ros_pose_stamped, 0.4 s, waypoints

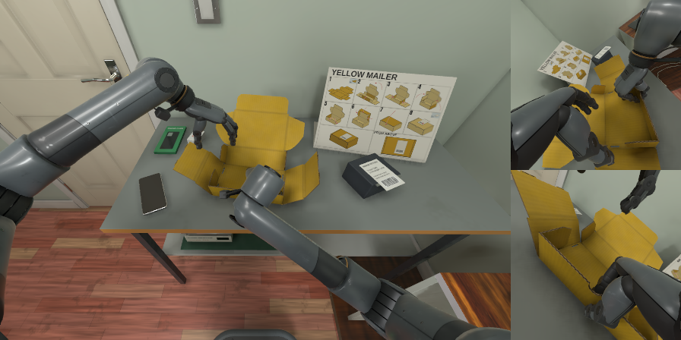R 521 7 29, 6 2 -100, 100 5 7, 1, tips 17 22 123, 23 37 120, 6 42 121, -13 48 121. L 597 115 174, 1 1 -100, -27 96 1, 80, tips 17 2 124, 28 -95 125, 6 -95 124, -17 -95 121. Base. Head 0 47. Camera 130 0 554, 68 0 -73, 0 -100 0
right_pose: {position: {x: 0.5206, y: 0.0069, z: 0.0289}, orientation: {x: 0.690, y: 0.723, z: 0.028, w: 0.018}}
right_gripper: {position: 0.0013}
right_thumb: {thumb_x: 0.0171, thumb_y: 0.0217, thumb_z: 0.1229}
right_index: {index_x: 0.0227, index_y: 0.0373, index_z: 0.1196}
right_middle: {middle_x: 0.0056, middle_y: 0.0416, middle_z: 0.1215}
right_ring: {ring_x: -0.0126, ring_y: 0.0475, ring_z: 0.1211}
left_pose: {position: {x: 0.5968, y: 0.1155, z: 0.1743}, orientation: {x: -0.137, y: 0.990, z: 0.005, w: 0.005}}
left_gripper: {position: 0.0798}
left_thumb: {thumb_x: 0.0168, thumb_y: 0.0015, thumb_z: 0.1235}
left_index: {index_x: 0.0279, index_y: -0.0945, index_z: 0.1247}
left_middle: {middle_x: 0.0056, middle_y: -0.0951, middle_z: 0.1245}
left_ring: {ring_x: -0.0169, ring_y: -0.0949, ring_z: 0.1212}
base: {forward: 0.0000, left: 0.0000, turn_left: 0.000}
head: {pan: 0.000, tilt: 0.820}

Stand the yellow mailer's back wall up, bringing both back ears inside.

right_pose: {position: {x: 0.5257, y: 0.0070, z: 0.0297}, orientation: {x: 0.655, y: 0.755, z: 0.029, w: 0.017}}
right_gripper: {position: 0.0000}
right_thumb: {thumb_x: 0.0161, thumb_y: 0.0300, thumb_z: 0.1209}
right_index: {index_x: 0.0227, index_y: 0.0343, index_z: 0.1185}
right_ring: {ring_x: -0.0130, ring_y: 0.0474, ring_z: 0.1211}
left_pose: {position: {x: 0.5968, y: 0.1153, z: 0.1742}, orientation: {x: -0.138, y: 0.990, z: 0.005, w: 0.005}}
left_gripper: {position: 0.0797}
left_thumb: {thumb_x: 0.0171, thumb_y: 0.0014, thumb_z: 0.1231}
left_index: {index_x: 0.0275, index_y: -0.0946, index_z: 0.1246}
left_middle: {middle_x: 0.0056, middle_y: -0.0947, middle_z: 0.1240}
left_ring: {ring_x: -0.0167, ring_y: -0.0951, ring_z: 0.1212}
